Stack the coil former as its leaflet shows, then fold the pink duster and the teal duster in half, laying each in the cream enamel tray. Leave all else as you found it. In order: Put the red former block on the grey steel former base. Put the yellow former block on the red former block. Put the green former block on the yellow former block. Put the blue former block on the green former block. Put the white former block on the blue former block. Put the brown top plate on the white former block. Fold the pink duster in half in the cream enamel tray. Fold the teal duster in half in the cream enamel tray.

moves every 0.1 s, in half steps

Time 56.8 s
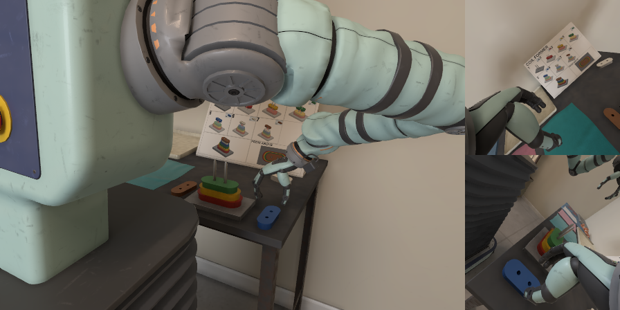C520 R531588416500600499410500545048t513509604i518570606m503570605e578514346 L438530469509600496456501410052t513493604i518428606m504428605e363529441

L421430545508498517500e460438499
L441446534507500513500e473454498
L463464522503500509500e486472500
L480480511
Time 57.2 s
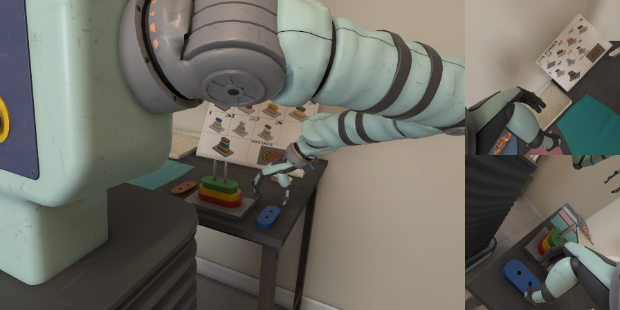C520 R531588415500600499411500545048t513509604i518570606m503570605e578514346 L427520476501600499456500410052t513493604i518428606m504428605e356518441

hold
hold
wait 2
L500498497
R501498499
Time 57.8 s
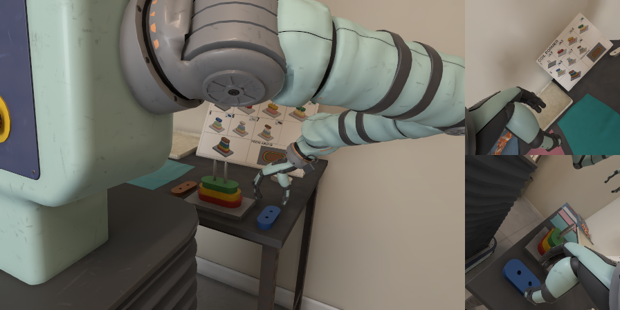C520 R532588415500600499411500545048t513509604i518570606m503570605e578514346 L426520476501600500457500410052t513493604i518428606m504428605e356517441

L501498499
R500496497
L500498497
hold
R500500497
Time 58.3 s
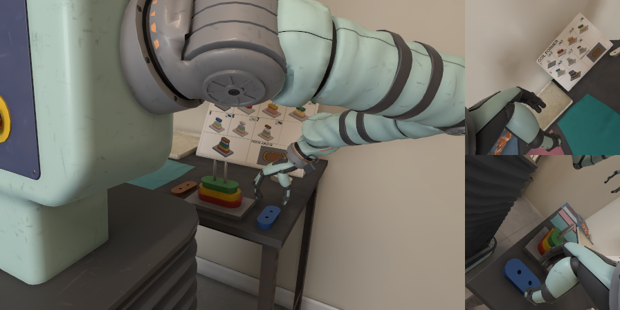C520 R532588415500600499411500545048t513509604i518570606m503570605e578514346 L427520476501600500457500410052t513493604i518428606m504428605e356518441

R499506499
R499512499
R500524500503498500500
R500536500
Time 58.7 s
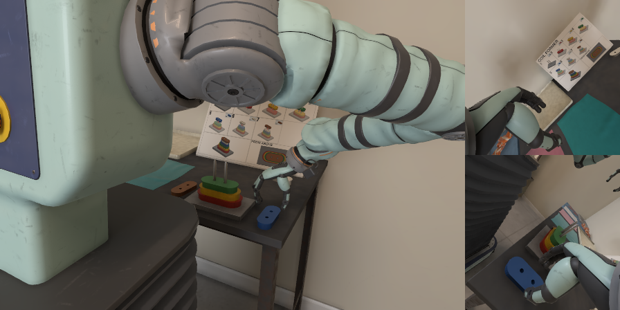C520 R532592416500600500410500544048t513509604i518570606m503570605e578517346 L427520476501600500457500410052t513493604i518428606m504428605e356518441

R499536499
R499530499
R500518497
R499508499
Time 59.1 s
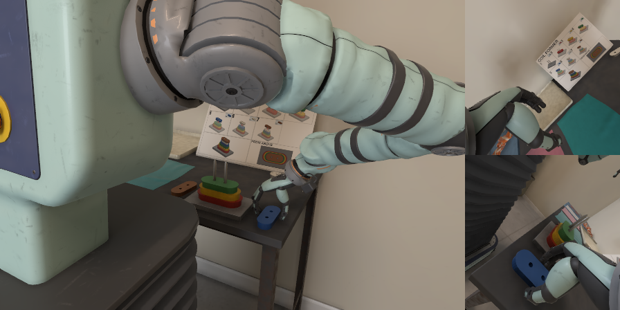C520 R532599416500600501410500544048t513509604i518570606m503570605e576521347 L427520476501600500457500410052t513493604i518428606m504428605e356518441

R499502499
hold
hold
Rt500503500i500498500m500497500
Rt500505500i500495500m500495500
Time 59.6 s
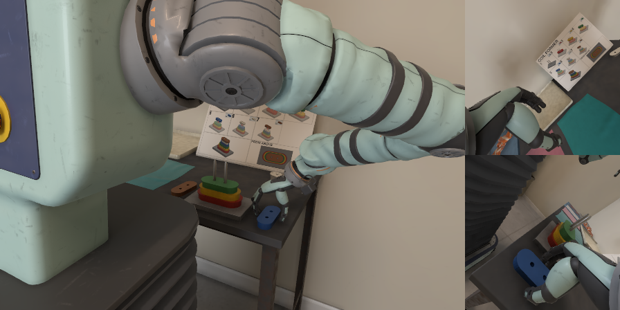C520 R532599416500600501410500544048t513509604i518570606m503570605e576522347 L427520476501600500457500410052t513493604i518428606m504428605e356518441

Rm500495500
Rt500505500i500495500m500495500
Rt500504500i500495500m500495500
Rt500504500i500494500m500495500
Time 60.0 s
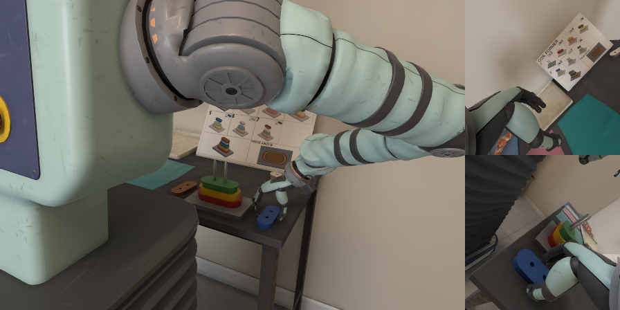C520 R532599416500600501410500544036t513515604i518564606m503564605e576522347 L427520476501600500457500410052t513493604i518428606m504428605e356518441

Rt500504500i500494500m500495500
Rt500499500i500499500m500497500
Rt500506499i500496499m500499499
Rt500513498i500493498m500497499
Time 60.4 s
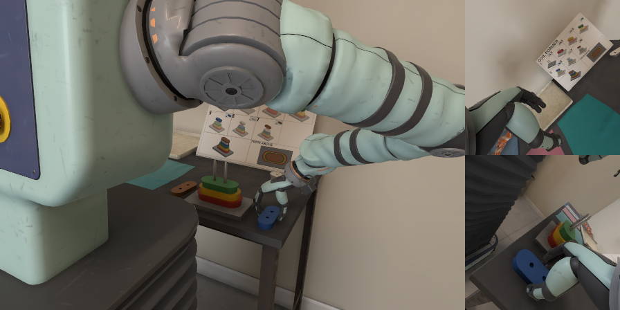C520 R532599416500600501410500544033t513516604i518560605m503561605e576522347 L427520476501600500457500410052t513493604i518428606m504428605e356518441

Rt501518496i500490497m500496498
hold
Rt502516496i499489497m500493498
hold
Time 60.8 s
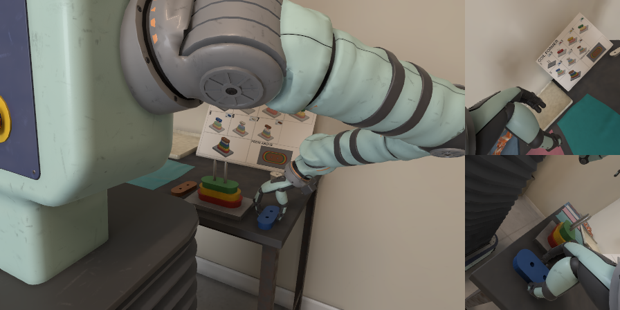C520 R532599416500600501410500544030t513518604i518560605m503561605e576522347 L427520476501600500457500410052t513493604i518428606m504428605e356518441

hold
R499484499
R499468499500502500500
R493444501500510500500
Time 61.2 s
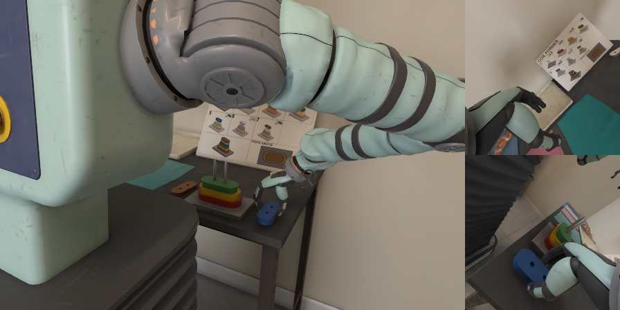C520 R531595416500600500411500546030t514518604i517560605m503560605e577520347 L427520476500600500457500410052t513493604i518428606m504428605e356518441

R487420504500520500500
R477400508500530500500e513428496
R471390511500540503500e508422500
R466390513500546503500
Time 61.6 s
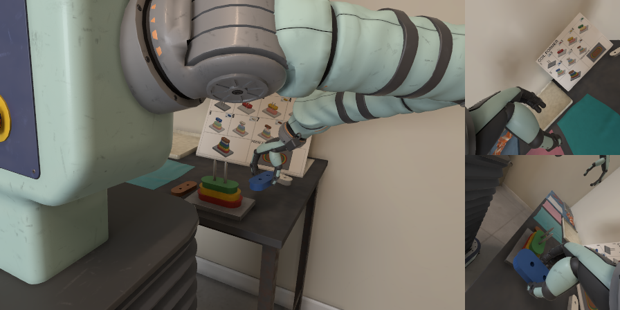C520 R526573418500600501426499567030t514518604i517560605m503560605e580505345 L427520476500600500457500410052t513493604i518428606m504428605e356518441

R464402515500552503500
R459426517500560503500
R451454519501568501500t500516497m500494499
R447478523501576501500
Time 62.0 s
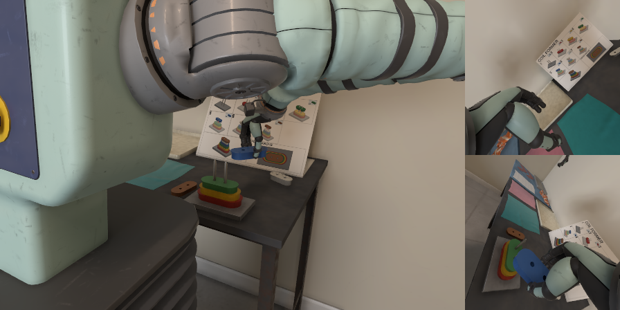C520 R517559423500600501465499594030t513518604i517560605m503560605e579497350 L427520476500600500457500410052t513493604i518428606m504428605e356518441

R444492528503582503500
R444502528504584502500
R444508525504582502500
R453514520503568500500
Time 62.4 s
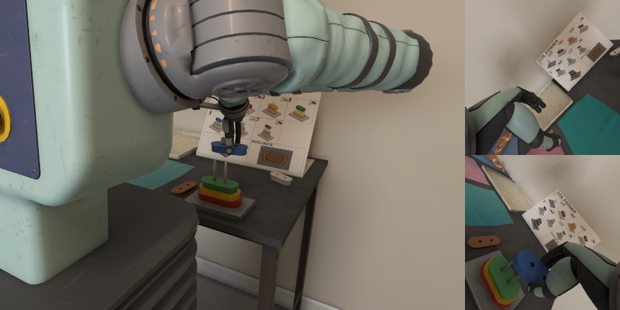C520 R505560429500600504525496597030t513518604i517560605m503560606e569505372 L427520476500600500457500410052t513493604i518428606m504428605e356518441

R464520515501550499500
R479520507501530499500
R492514500500514500500
R500508497
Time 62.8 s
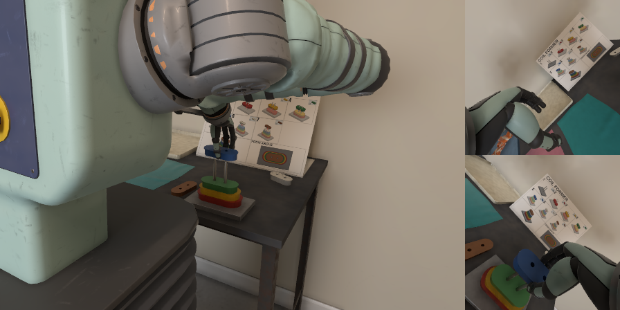C520 R501564431502600504544495590030t513518604i517560605m503560606e559508382 L426520476501600500457500410052t513493604i518428606m504428605e356518441

hold
hold
R500496497
hold
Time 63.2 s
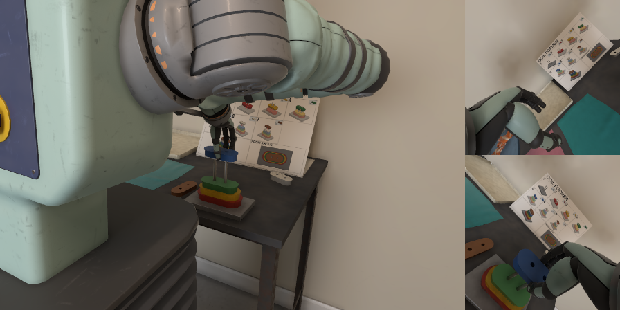C520 R501565431502600504544496590030t513518604i517560605m503560606e559509383 L426520476501600500457500410052t513493604i518428606m504428605e356518441

R497500497499500499500
R496506498496498498500
R499508499
R500508497
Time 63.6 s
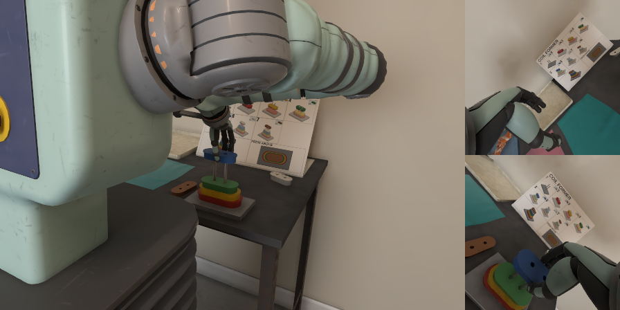C520 R500567431503600502543497590030t513518604i517560605m503560606e558509383 L426520476501600500457500410052t513493604i518428606m504428605e356518441

R500508497
R500508497
R500508497
hold
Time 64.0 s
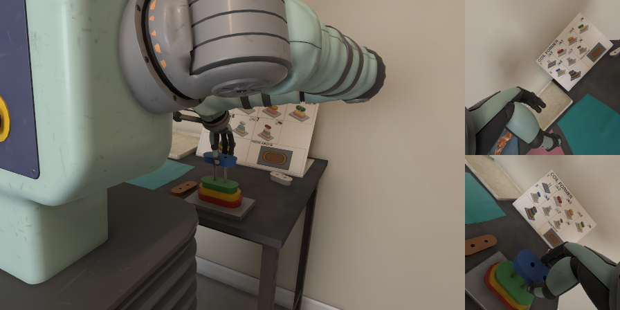C520 R500569431503600502543497590030t513518604i517560605m503560606e558511383 L427520476501600500457500410052t513493604i518428606m504428605e356518441

R500500497
hold
hold
R500512497
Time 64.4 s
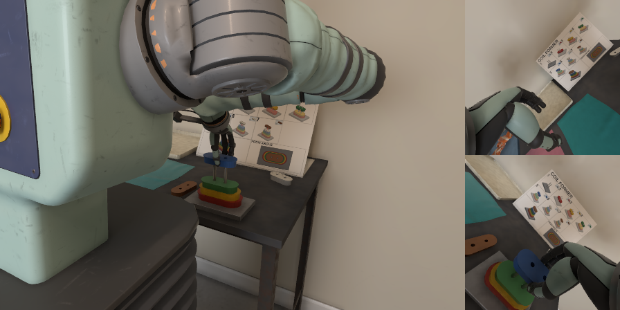C520 R500570431502600502543497590030t513518604i517560605m503560606e558511383 L427520476501600500457500410052t513493604i518428606m504428605e356518441

R500530497
R500544497
R500550497
R499538496
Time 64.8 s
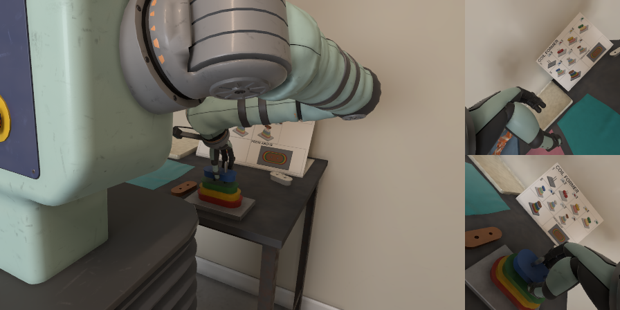C520 R500580431503600502543497590030t513518604i517560605m503561606e557518382 L427520476501600500457500410052t513493604i518428606m504428605e356518441

R499520496t500512497i500492498m501495498
R500508497t500504499i500497499m500498499e497500503
Rt500499500i500501500m500501500
Rt500498500i500501500
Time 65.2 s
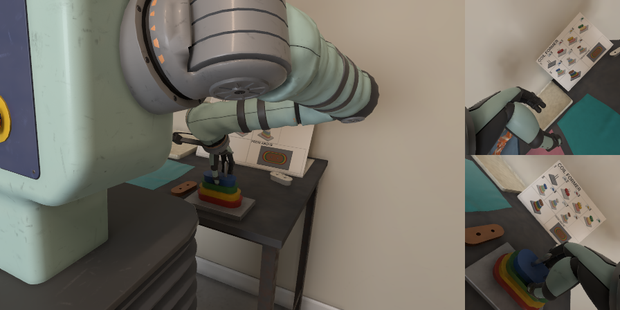C520 R500582431502600502543497590033t512516604i517562605m503562606e557519382 L426520476501600500457500410052t513493604i518428606m504428605e356518441

Rt500498500i500501500m500502500
R500496497t500498500i500502500m500502500
Rt500495500i500506500m500506500
Rt500494500i500507500m500506500
Ri500504500
Rt500498500
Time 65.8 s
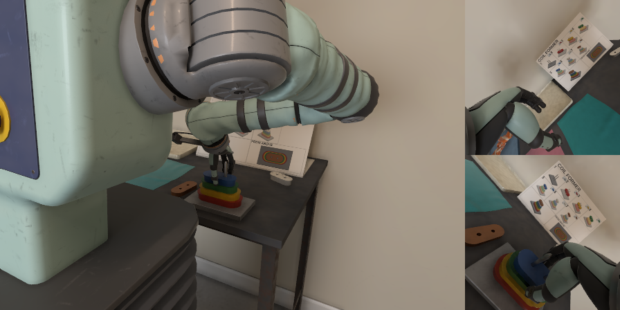C520 R500582431502600502543497590045t512511604i517569605m503568606e557519382 L426520476501600500457500410052t513493604i518428606m504428605e356518441

hold
hold
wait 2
R500480497
R502464496t500501500m501499499
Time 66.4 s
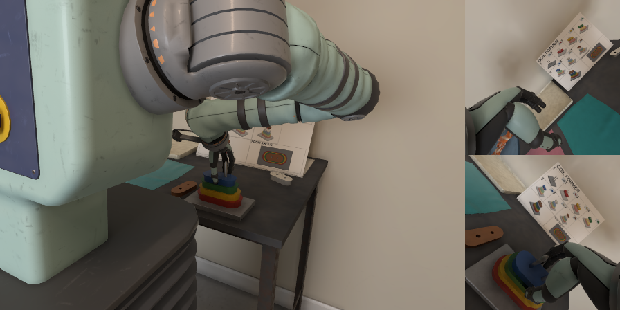C520 R500579431502600502543497590046t512510604i517569605m503569606e557519382 L427520476501600500457500410052t513493604i518428606m504428605e356518441

R514452489500502500500t501506500i500497500m501498499
R533448482500504500500t500501500i500499500m500498500
R564464472500506500500
R590486461500506500500t500498500
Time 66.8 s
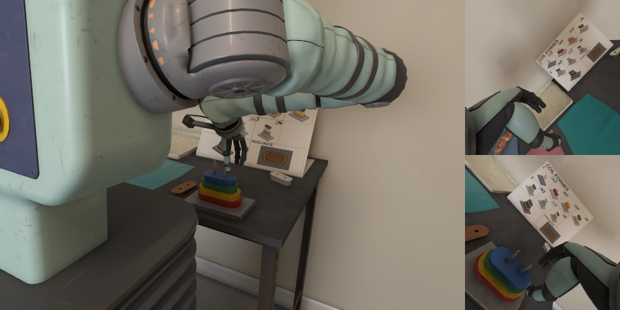C520 R511571427502600502546497589043t512512604i517567605m503567605e564512377 L426520476501600499457500410052t513493604i518428606m504428605e356518441

R606500455500508500500 L502496496501500501500
R613508453499510501500e556478400 L502496496
R613512467497512500500e545474408
R609514487499512499500e529476429
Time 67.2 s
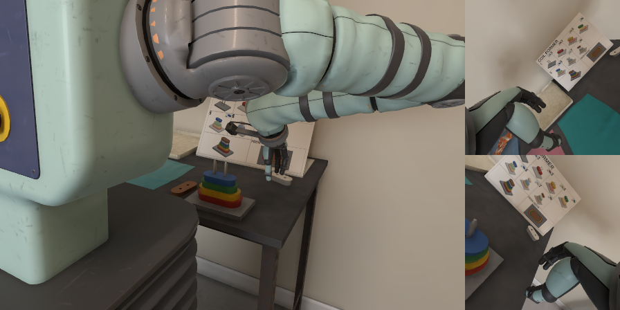C520 R535573419502600501553498585043t512511604i517567605m503567605e577507355 L427520476500600500457500410052t513493604i518428606m504428605e356517441

R601520520500516500500
R593522552499518501500
R573520577499518501500
R549518592500516500500
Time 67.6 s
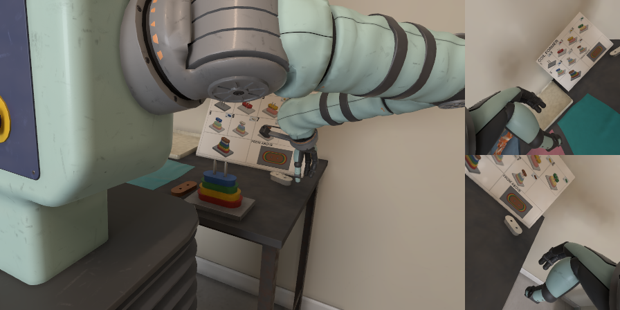C520 R554579432501600500563500578043t512511604i517567605m503567605e577506353 L427520476500600500457500410052t513493604i518428606m504428605e356518441

R517514605500514500500
R487510614501512501500e448526599
R472510618503510500500e432526606
R466510618501510499500
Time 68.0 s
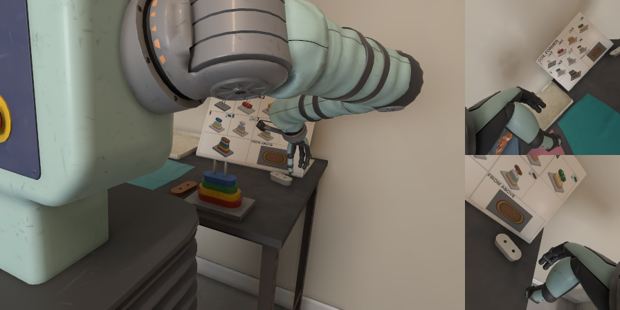C520 R553582457500600499570501572043t512511604i517567605m503567605e567512372 L427520476500600500457500410052t513493604i518428606m504428605e356517441

R468514602501508499500
R474522580503506500500
R482520548503504500500
R488516520
